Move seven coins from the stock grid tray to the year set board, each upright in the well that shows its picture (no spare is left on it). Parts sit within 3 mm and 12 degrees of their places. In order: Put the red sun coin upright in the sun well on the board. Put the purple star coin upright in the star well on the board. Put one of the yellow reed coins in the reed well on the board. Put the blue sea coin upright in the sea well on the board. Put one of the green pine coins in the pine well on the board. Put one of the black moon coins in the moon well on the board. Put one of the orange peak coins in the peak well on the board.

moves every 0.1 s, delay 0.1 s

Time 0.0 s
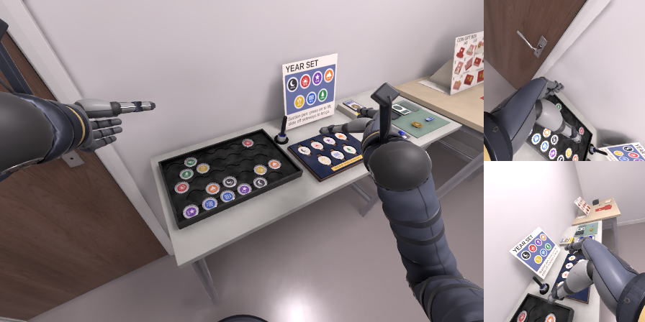C547 R563573353464548580587488547096t515488623i521606624m504606625r487607622l472604602e600618276 L446555333546537581586460469096t515512623i521394624m504394625r487393622l472396602e379565274

hold
Rm500498500
Ri498500500m500481499r500489501l500498501
Ri496500500m500456485r500458494l502476507
Ri495500500m502446462r502437467l506446496
Rm502461457r503452448l507440467
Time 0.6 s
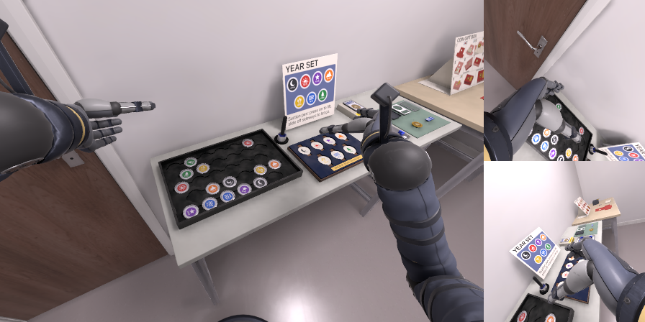C547 R563573353464548580587488547091t515488623i519605624m504582622r487588622l472596606e600618276 L446555333546537581586460469096t515512623i521394624m504394625r487393622l472396602e379565274

Ri498500500m502484471l505464455
Rl501491467
Rm500499494l500501486
Rm500500495r500500498l500501496
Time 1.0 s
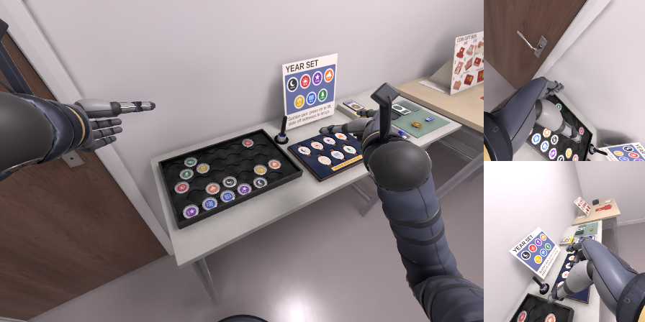C547 R563573353464548580587488547071t515488623i515605624m506543579r490540571l479538566e600618276 L446555333546537581586460469096t515512623i521394624m504394625r487393622l472396602e379565274

R498500501500499499500r500500496l500501497
R491502505499496497500
R479505512499490493500e494500506
R464509519499484488500e489501509
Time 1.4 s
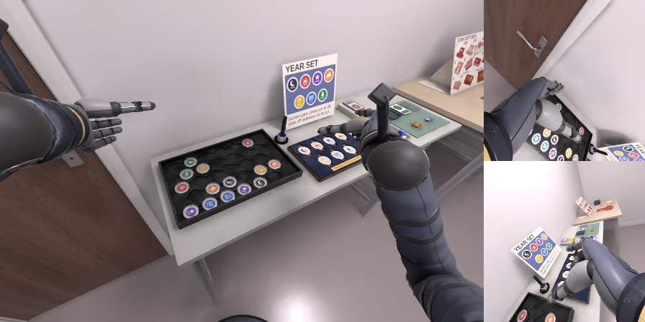C547 R561574354463549579586486549072t515488623i515606624m506543574r490540567l478539560e599617277 L446555333546537581586460469096t515512623i521394624m504394625r487393622l472396602e378565274

R449512524499478483500e487500514
R435515525501473479500e484499517
R423518524504468476500e482498519
R414520519507465474500e480496521
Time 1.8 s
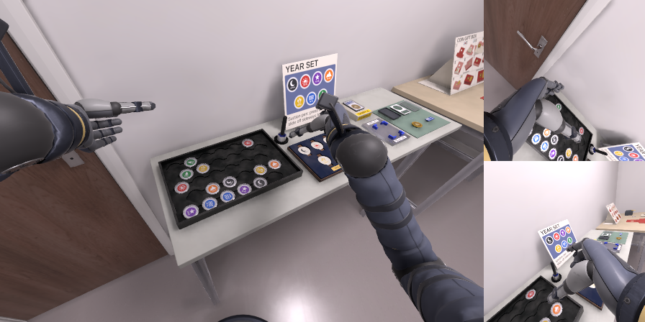C547 R539579363454560565561468573072t515488623i515606624m506543574r490540567l478539560e593617282 L446556333546537581586460469096t515512623i521394624m504394625r487393622l472396602e379565274

R408523512510464472500e478494522
R407525504514463472500e477493522
R409527497517464473500e478491522
R416528491519466475500e479490521
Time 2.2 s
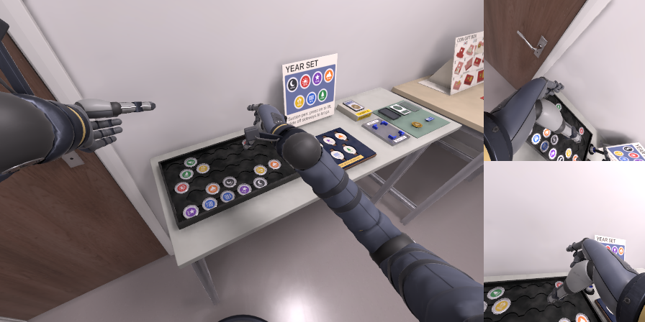C547 R500590367451572549499443582072t515488623i515606624m506543574r490540567l478539560e584615292 L446556333546537581586460469096t515512623i521394624m504394625r487393622l472396602e379565274

R425527487520469478500e480489519
R437526485520473481500e482489516
R450523485518477485500e485490513
R462519487516482489500e488492510
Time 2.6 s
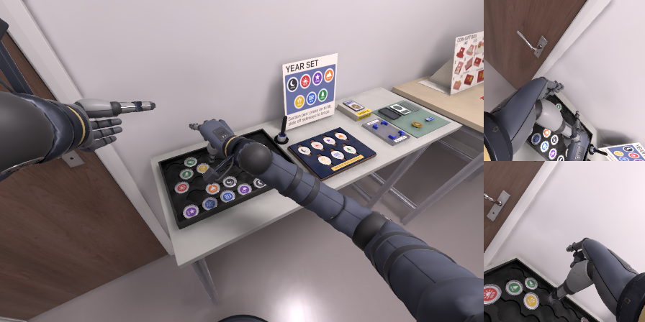C547 R468602362455574549445433550072t515488623i515606624m506543574r490540567l478539560e574610301 L446555333546537581586460469096t515512623i521394624m504394625r487393622l472396602e379565274

R474514490512487492500e492494508
R485509494507492495500e495495505
R494504498503496498500e499498502
Re500499501
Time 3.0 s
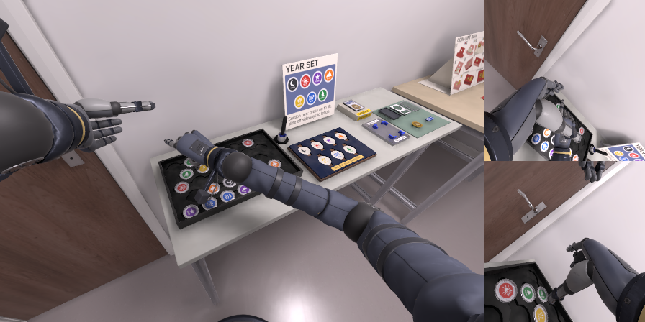C547 R455608358454571553429435525072t515488623i515606624m506543574r490540567l478539560e570607304 L446556333546537581586460469096t515512623i521394624m504394625r487393622l472396602e379565274

hold
hold
R499501498494501496500t500502501i500498501 L483500498500495500500e487492484
R497503497488503492500t500510502i500490502 L466500496500490500500e479482469
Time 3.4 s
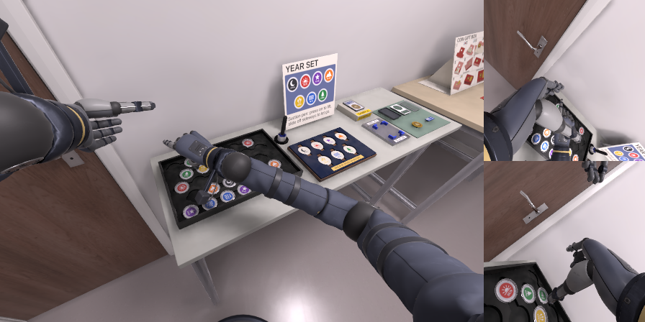C547 R455609358454572552428436525072t515488623i515606624m506543574r490540567l478539560e570607304 L446556333546537581586460470096t515512623i521394624m504394625r487393622l472396602e378565274

R496503497486503490500t500512501i500488501 L458499494500489500500e477483462
R496503497486503489500t500513501i500490500 L458499494500489500500e483490466
R497503498486503489500t500508500i500494497 L460499494500488500500e485494468
R497503498485502489500i500491488 L461500493500488500500e489496469
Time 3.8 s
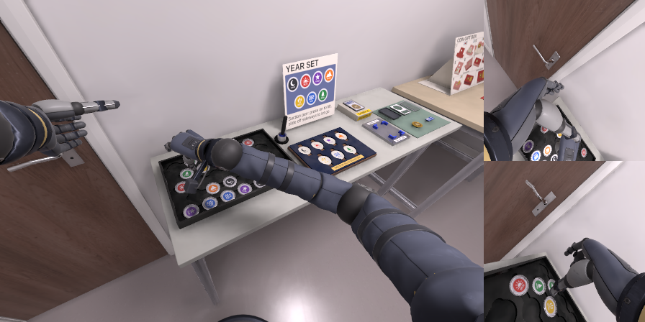C547 R454610356469587538421454540050t515502627i515591626m506543574r490540567l478539560e566599311 L427555331531537588590460485096t515512623i521394624m504394625r487393622l472396602e370558260

R498504498486503489500t500501497i501488482 L461500491500489500500
R497504497486503490500t500505493i500493487 L464500491500490500500
R496503497486503490500t501511485i500498494 L477499494500493500500
R497504498486503489500t501510491i500500501r500500499
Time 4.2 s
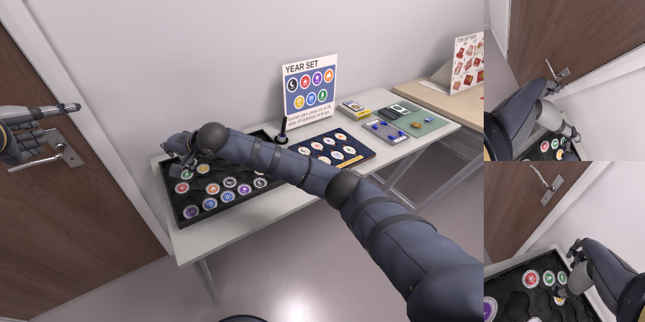C547 R453613354485597519417477551038t516508620i516578609m506543574r490540567l478539560e558592315 L411556327517537591591459500096t515512623i521394624m504394625r487393622l472396602e366558246

R497505498486503490500t499503501i501495498m500500498r500500498l501500498
R497506497488503491500t499498500i500500499m500500501r500501500l501500500
R496510493493505495500t499500495i499502500m500500501
R495514489498508498500t500503494i500499499m501500500r500501500l500499500 L500500499
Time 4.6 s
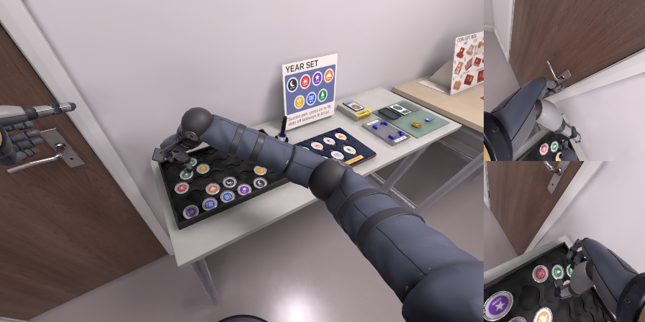C547 R452616352499600501418499557031t516514615i516577608m506543574r490540566l479539559e549586317 L410556327516537591591460501096t515512623i521394624m504394625r487393622l472396602e365557244

R497517489500508500500t500500496i500501500m500501500r499500500l500499500
R498516492500507500500t500499500i500499499m500500499
R498517495500504500500t501500497i500502500m500500501r500499500
R498516497t500501497i500501500l500501500e501506498
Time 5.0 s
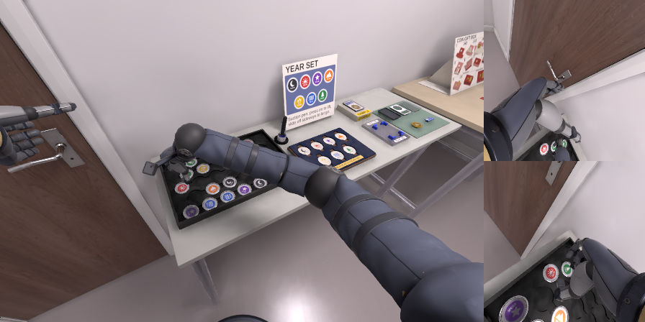C547 R451623348500600500424500566031t515514610i516577607m506544574r490540566l479538559e547590315 L410556327516537592591460501096t515512623i521394624m504394625r487393622l472396602e365557244

R499515498
R500513499
R500509499
R500505500
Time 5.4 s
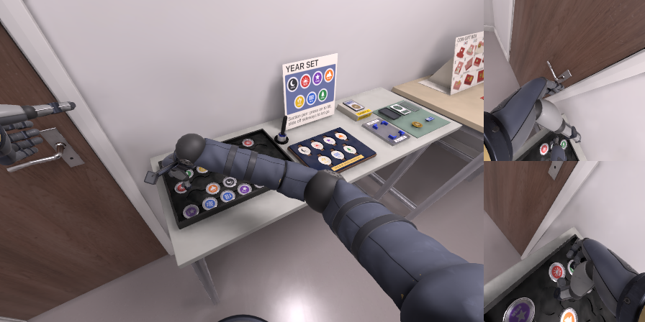C547 R451629347500600500425500566030t516516607i516578608m507544575r490540566l479539559e547592314 L410555327516537592591460501096t515512623i521394624m504394625r487393622l472396602e365557244

hold
hold
hold
R502508498
R503515498
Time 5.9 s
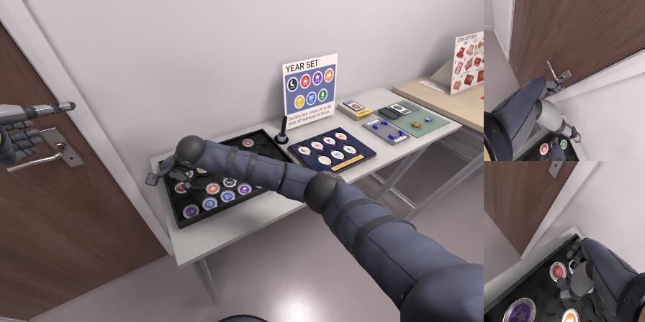C547 R450630347500600500425500566030t516516607i516578608m507544575r490540566l479539559e547593314 L410555327516537592591460501096t515512623i521394624m504394625r487393622l472396602e365557244

R502516499
R501513500
R500510500
R500506500
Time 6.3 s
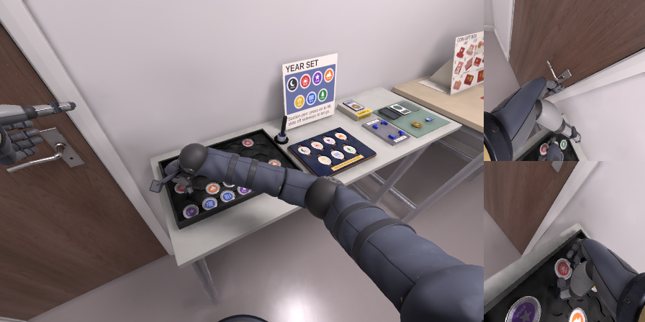C547 R451636347500600500425500566030t516516607i516578608m507544575r490540566l479539559e548596312 L410555327516537591591460501096t515512623i521394624m504394625r487393622l472396602e365557244

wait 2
R500503500t501499500
hold
Rt501503500i500496500
Rt501505499i500495500
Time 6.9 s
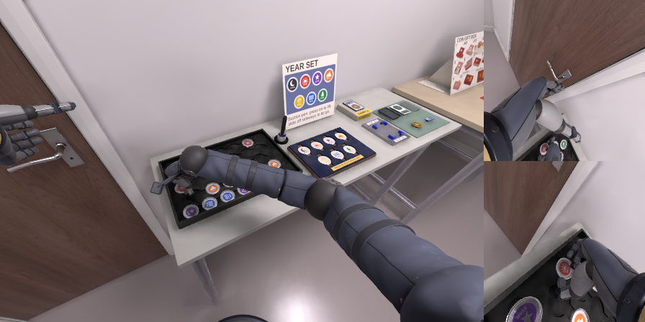C547 R451637347500600500425500566030t515516607i516578607m507544575r490540566l479539559e547596312 L410555327516537592591460501096t515512623i521394624m504394625r487393622l472396602e365557245

hold
Rt501504500i501495501
Rt500501500i500499500m500500499
Rt500503499i500497499m500500498r500501498l500500499
Rt500506498i501494498m500500497r500500497l501500497
Rt500506499m500500497r500500497
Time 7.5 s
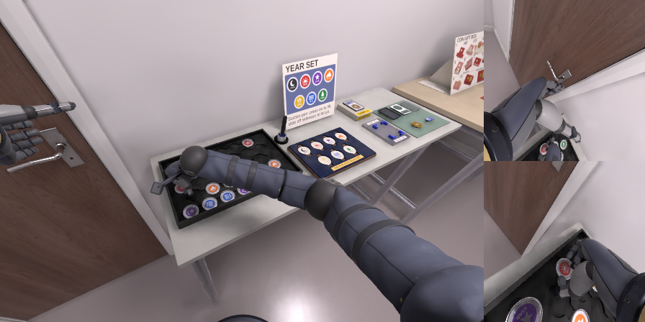C547 R451637347500600500425500566025t516519606i516575607m507544573r490540565l478539559e548597312 L410555327516537592591460501096t515512623i521394624m504394625r487393622l472396602e365557245

Rm500500497r500500497l501501497
Rm500500497r500500497
Rm500500497r500500497l500500498
Rm500500497r500500497l500500498
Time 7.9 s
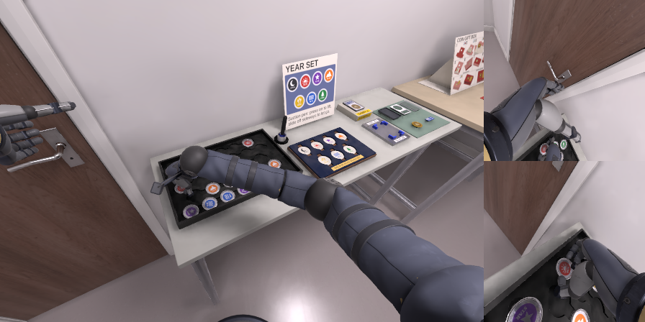C547 R451637347500600500425500566025t516519606i516575607m507544569r490540561l479540555e548597312 L410555327516537592591460501096t515512623i521394624m504394625r487393622l472396602e365557245

hold
Rm500500497r500501498l500501498
R500498500
R500492500m500500497r500501498l500501498
R501476500
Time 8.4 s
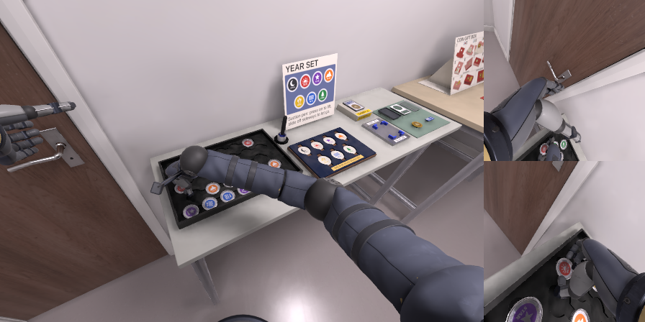C547 R451637347500600500425500566025t516519607i517575607m507544565r490541558l479541552e548596312 L410555327516537592591460501096t515512623i521394624m504394625r487393622l472396602e365557245

R505462501500502500500
R517465507500508500500m500501499r499502499e511484509
R530476513500514500500
R542487518500519500500
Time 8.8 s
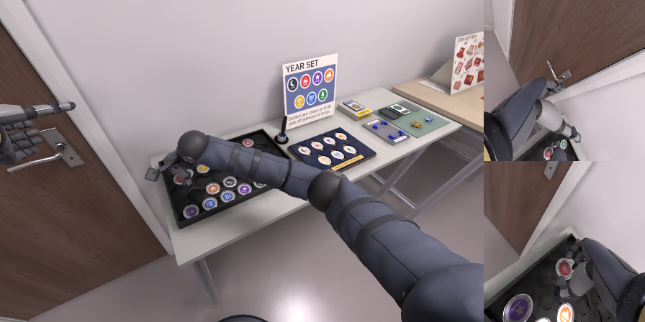C547 R454624348500600500428500570025t516519607i517575607m507544563r490542556l478542551e550591315 L410555327516537592591459501096t515512623i521394624m504394625r487393622l472396602e366557245

R549493520500523500500
R552496520500524500500
R551497520500524500500
R551497521500523499500e526498498
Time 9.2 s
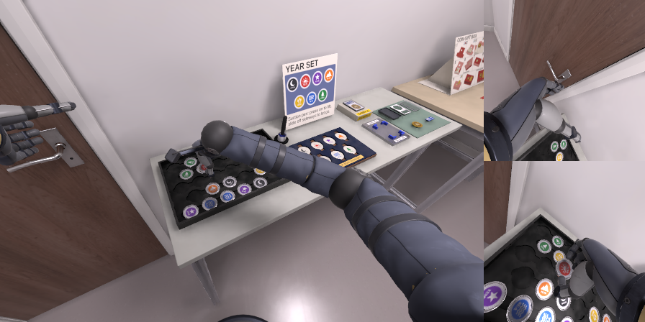C547 R474620357499600500454499589026t516519607i517575607m507545563r490543556l478542551e562592315 L410555327516537591591460501096t515512623i521394624m504394625r487393622l472396602e365557244

R551497521499523499500e525496498
R551497521499524500500e523497497
R551498521500524500500e520498496
R551498521500523499500e519497496
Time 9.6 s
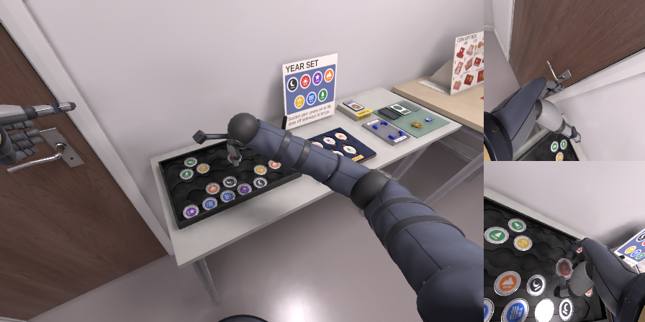C547 R496619366499600500489500599026t516519607i517575607m507545563r490543556l478542551e573591314 L410555327516537591591460501096t515512623i521394624m504394625r487393622l472396602e365557244

R551499521500523499500e517497497
R551500521500524499500e515497497
R551501521500524500500e513497497
R551502521500523500500e512497497
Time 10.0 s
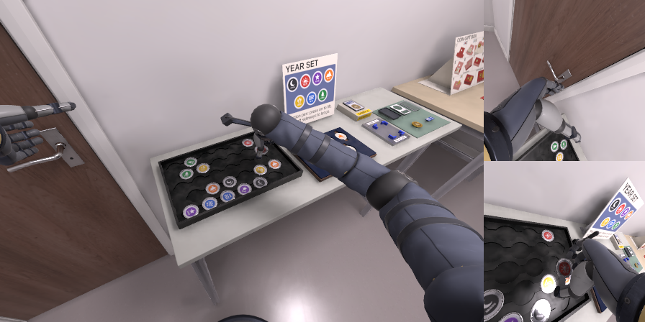C547 R519619376500600500524500597026t516519607i517575607m507545563r490543556l478542551e581590312 L410555327516537591591460501096t515512623i521394624m504394625r487393622l472396602e365557244

R551503520500523499500e510497498
R551503520500524499500e507496499
R551503521500524499500e505495500
R550503521500523500500e502493502
